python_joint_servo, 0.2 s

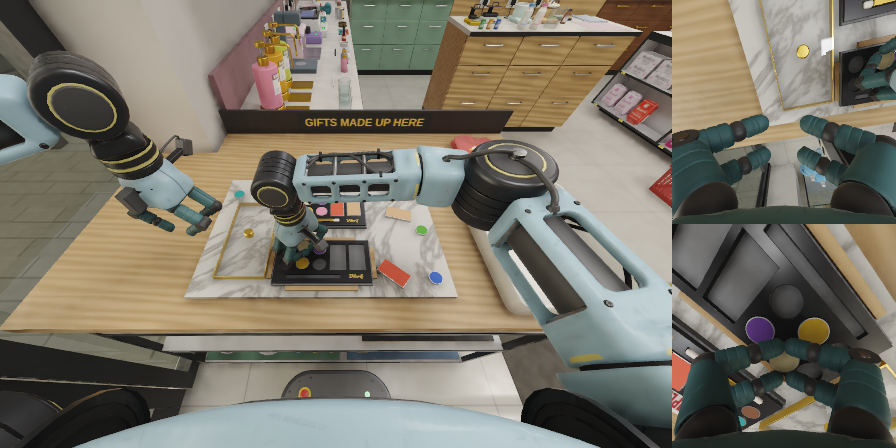R joints 91 1 -95 88 87 -89 -48, 406 74 30, 7 -8 -99, -70 70 -10, 0, tips 19 -7 110, 19 8 110, -19 9 110, -19 -8 110. L joints 136 69 -119 125 110 -93 131, 373 262 157, 0 0 -100, -20 -98 0, 26, tips 19 21 109, 19 -21 109, -19 -21 109, -19 21 109. Torso joints 647. Base. Head 0 52. Camera 128 2 480, 61 0 -79, 0 -100 0
right.servo_j([1.592, 0.012, -1.666, 1.533, 1.521, -1.550, -0.831])
right.gripper.move(0.000)
right.move_thumb(0.019, -0.007, 0.110)
right.move_index(0.019, 0.008, 0.110)
right.move_middle(-0.019, 0.009, 0.110)
right.move_ring(-0.019, -0.008, 0.110)
left.servo_j([2.370, 1.210, -2.079, 2.183, 1.924, -1.626, 2.281])
left.gripper.move(0.026)
left.move_thumb(0.019, 0.021, 0.109)
left.move_index(0.019, -0.021, 0.109)
left.move_middle(-0.019, -0.021, 0.109)
left.move_ring(-0.019, 0.021, 0.109)
torso.move(0.647)
base.move(0.000, 0.000, 0.000)
head.move(-0.001, 0.909)

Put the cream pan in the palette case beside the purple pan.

right.servo_j([1.587, 0.007, -1.674, 1.533, 1.510, -1.543, -0.825])
right.move_thumb(0.019, -0.005, 0.109)
right.move_index(0.019, 0.005, 0.108)
right.move_middle(-0.019, 0.006, 0.108)
right.move_ring(-0.019, -0.006, 0.108)
